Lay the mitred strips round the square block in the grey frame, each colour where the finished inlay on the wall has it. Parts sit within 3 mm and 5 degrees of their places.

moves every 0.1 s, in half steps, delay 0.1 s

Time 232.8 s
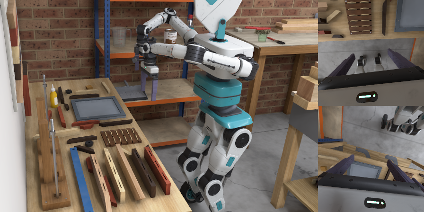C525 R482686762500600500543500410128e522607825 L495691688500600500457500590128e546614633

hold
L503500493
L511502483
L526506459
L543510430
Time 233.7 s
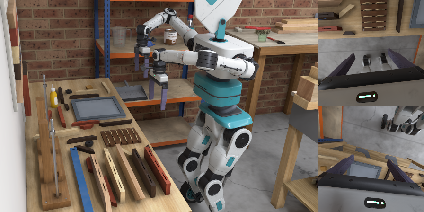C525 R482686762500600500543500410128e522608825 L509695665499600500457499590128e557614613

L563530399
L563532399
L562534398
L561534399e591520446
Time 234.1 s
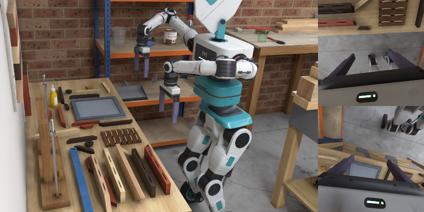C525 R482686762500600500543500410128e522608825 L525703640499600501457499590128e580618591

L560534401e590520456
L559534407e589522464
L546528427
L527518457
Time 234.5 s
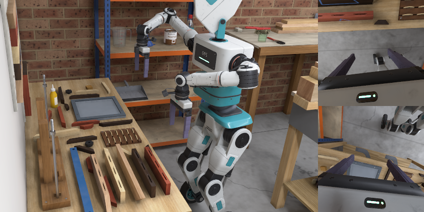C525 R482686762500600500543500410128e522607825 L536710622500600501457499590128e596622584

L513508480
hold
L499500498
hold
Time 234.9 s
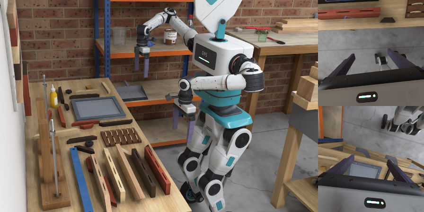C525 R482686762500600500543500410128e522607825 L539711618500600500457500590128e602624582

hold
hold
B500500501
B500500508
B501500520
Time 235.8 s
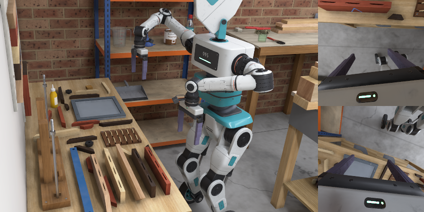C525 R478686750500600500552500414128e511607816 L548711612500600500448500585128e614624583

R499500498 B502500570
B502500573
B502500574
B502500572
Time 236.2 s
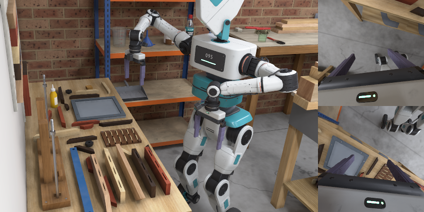C525 R473686719500600500571500429128e487607788 L574711602500600500429500571128e649624591

B502500566
B502500559
B502500550
B501500539
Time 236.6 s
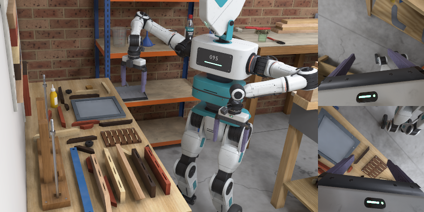C525 R475686693500600500583500444128e475607765 L596711598500600500417500555128e671624601

B501501526
R499500503 L498500501 B501500512
B504500499
B514500489
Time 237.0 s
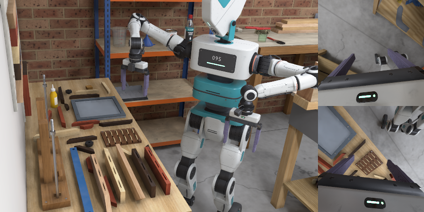C525 R476686685500600500587500450128e473607759 L604711598500600500413500550128e676624604

L497500499 B528500481
B541499474
R496502498 B551498467
L497500499 B557498462
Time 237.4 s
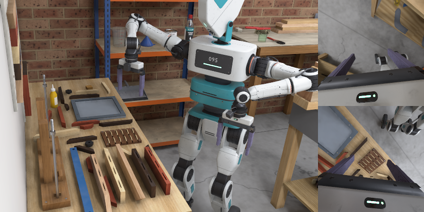C525 R467686681500600500583500444128e468607755 L589711586500600500417500555128e658624584

B561498460
B562498460
B560498461
B554498464
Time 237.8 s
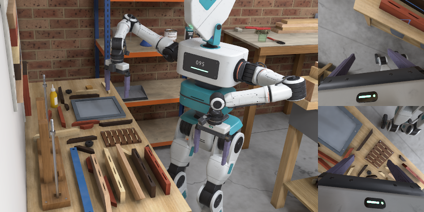C525 R451686676500600500577500436128e461608750 L562711568500600500423500564128e634624562

B546498469
B535499476
B523500484
R503498501 B510500492
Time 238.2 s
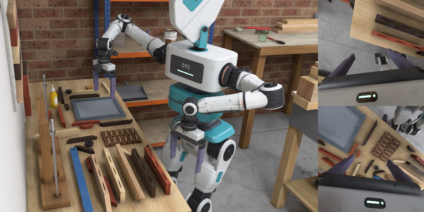C525 R437686673500600500570500429128e454607745 L536711555500600500430500571128e608624542

hold
L503498501
hold
hold
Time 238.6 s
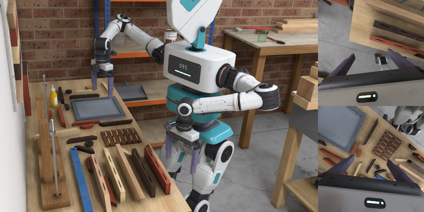C525 R435686673500600500569500428128e453607745 L533711554500600500431500572128e605624540

hold
L501500502
hold
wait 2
R498500501
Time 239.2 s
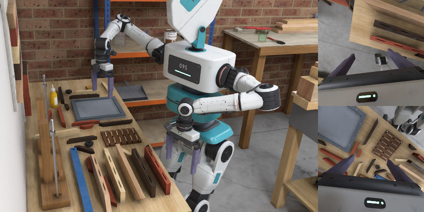C525 R435686673500600500569500428128e453607745 L533711554500600500431500572128e605624540

R495498503501502502500
R491496508502504503500
R486494511500506504500e506496506
R479492516502510506500e510492508
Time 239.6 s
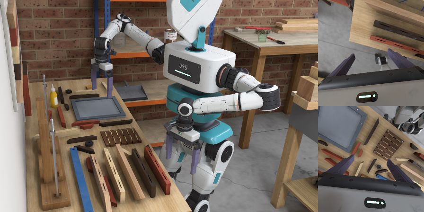C525 R434686674498600501568502426128e453607745 L533711554500600500431500572128e605624540

R475488521503512508500e511494510
R471486526504514509500e512496511
R467484531504516509500e514494515
R462482537503520512500e517492515
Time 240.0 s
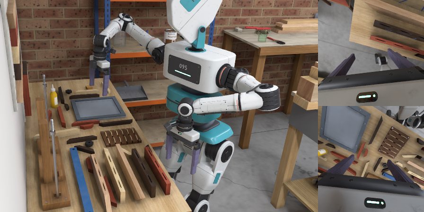C525 R428683679492600503560507420128e456606748 L533711554500600500431500572128e605624540

R461478542503522512500e519492519
R459476548503524512500e522494519
R460476552503526515500e524496522
R459474558503528515500
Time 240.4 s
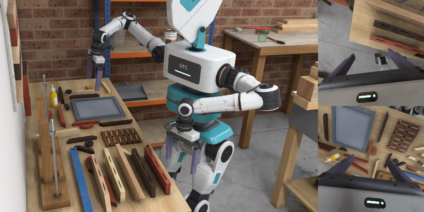C525 R418677690483598507542514410128e461605753 L533711554500600500431500572128e605624540

R460474564503530515500
R464474569503532515500e528502525
R466474572503534515500e527510528
R468476576501536513500e530508528
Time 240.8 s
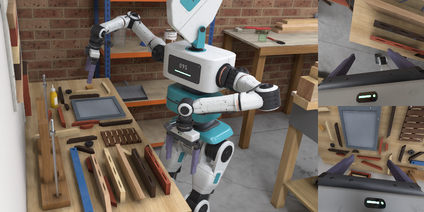C525 R411672703475596512520518404128e466605758 L533711554500600500431500572128e605624540

R473480580499536513500e530514528
R478484581499538513500e531518530
R483488580498538511500e527522528
R488494581498538511500e527528528
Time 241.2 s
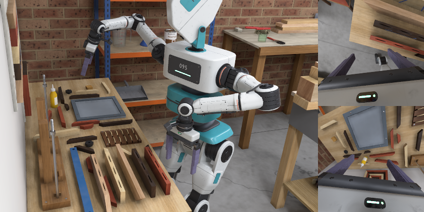C525 R405668720471594518491516402128e473608764 L533711554500600500431500572128e605624540

R493500578497538509500e526530526
R497504576495538508500e525534524
R502510573494536506500e523534521
R505516566496534505500e520540520
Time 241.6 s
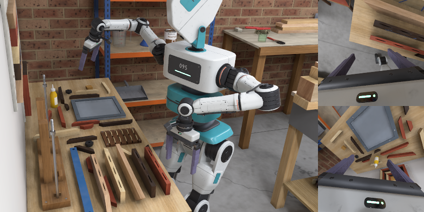C525 R404669738470593523462511408128e479615770 L533711554500600500431500572128e605624540

R506522561495534503500e515540516
R507526555494532502500e514542515
R510528548494530502500e513546513
R510532541494528502500e511542510
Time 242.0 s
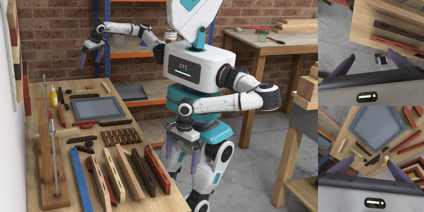C525 R405674751475593526440505420128e483624774 L533711554500600500431500572128e605624540

R510534534494526502500e506540506
R511534528494524499500e506542506
R510534522494522499500e502536503
R509532518494520499500e503534501 Le500500500
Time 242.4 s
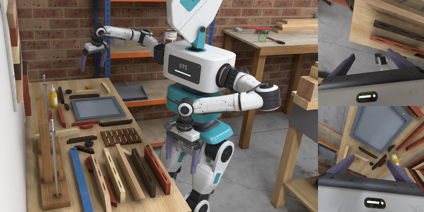C525 R408682758480595525424501435128e486635776 L533711554500600500431500572128e605624540

R509530513494518499500e499532498
R507528510496514498500e499528498
R504526507496512498500e495528496
R504522502497512499500e495524496
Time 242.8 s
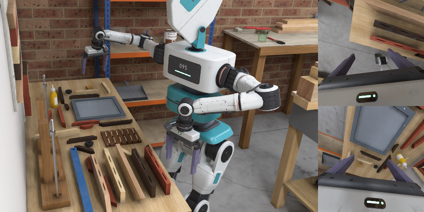C525 R409688761484596524418500443128e486641776 L533711554500600500431500572128e605624540

R504518502497510499500e502520499
R503516501497506499500e499512498
R503512501499504498500e499510498
R502506499e499510498
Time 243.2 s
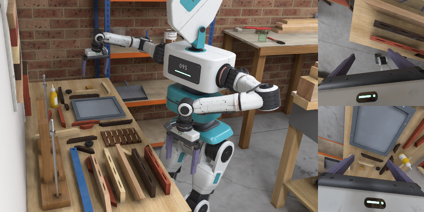C525 R410692761486596523414500449128e486646775 L533711554500600500431500572128e605624540

R500502500500502500500
R500502500
hold
hold
R497502509500500500460
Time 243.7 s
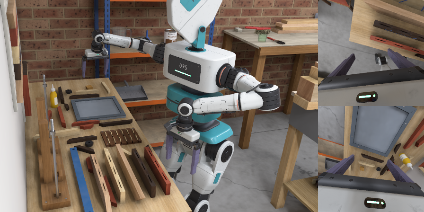C525 R410693761487596523414500450128e485646775 L533711554500600500431500572128e605624540

R492504524501500502460e508488505
R484516553504500502460e517484508
R479528578507500503500
R473540594508500505460
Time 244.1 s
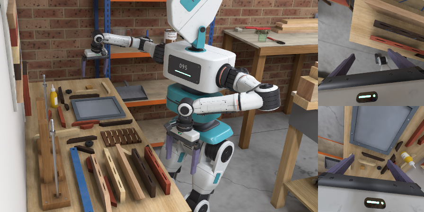C525 R408694767486596525414500450124e487644776 L533711554500600500431500572128e605624540

R470548601509498506460
R471556602509498506470e506506501
R471562602509500506500e493514497
R471566602509500506500e487514494
